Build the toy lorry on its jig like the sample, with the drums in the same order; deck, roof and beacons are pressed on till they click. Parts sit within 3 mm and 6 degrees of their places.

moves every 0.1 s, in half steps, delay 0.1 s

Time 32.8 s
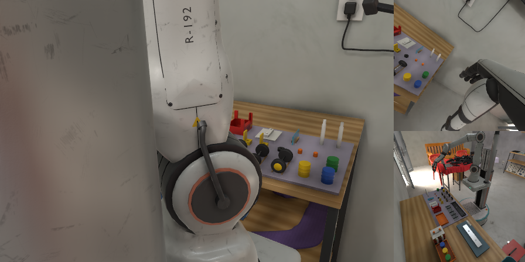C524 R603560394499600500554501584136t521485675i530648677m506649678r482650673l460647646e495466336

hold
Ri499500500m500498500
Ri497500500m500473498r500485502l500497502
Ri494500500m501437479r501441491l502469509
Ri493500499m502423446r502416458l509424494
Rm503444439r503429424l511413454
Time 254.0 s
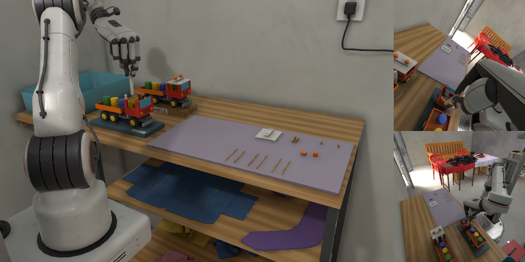C524 R438567531505600496582494443000t521553676i523578678m509564589r485560580l469560572e422508446

R500562500
R501540498
R501518498
hold
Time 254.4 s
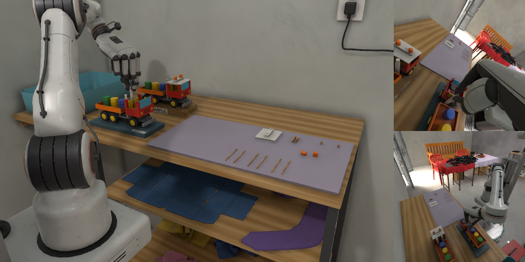C524 R438580532505600496582494443000t521554676i523578678m509564589r485560580l469560572e421509447

hold
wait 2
R503498495
hold
hold
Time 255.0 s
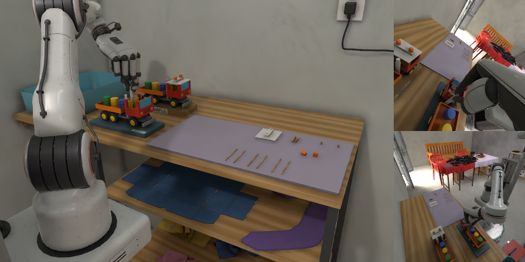C524 R438580532505600497582494443000t521554676i523578678m509564589r485560580l469560572e421509447

R502498496
hold
hold
R502498496
R505502496
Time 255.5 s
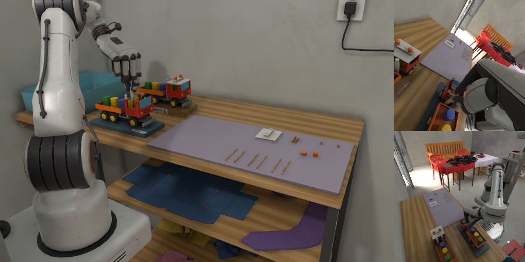C524 R438580532505600497582494443000t521554676i523578678m509564589r485560580l469560572e422508446

R505506496
R502508496
R502508496
R501506498
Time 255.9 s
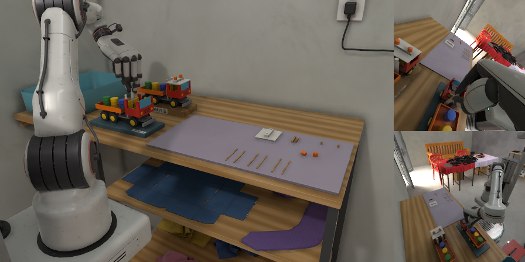C524 R439581531504600497582495443000t521554676i523578678m509564589r485560580l469560572e422508446

R501506498
R499504497t503511497r500501499
R499506497
R498506499
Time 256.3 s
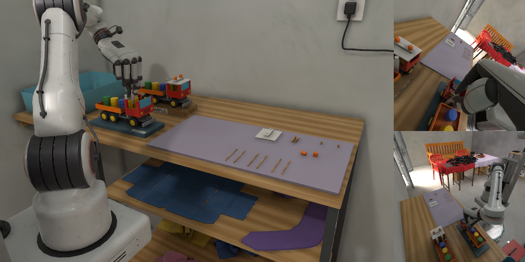C524 R439583531505600497582494443000t521553676i523578678m509564589r485561580l469560572e422508446

R498508499
R500506500
R500504500
R501502498
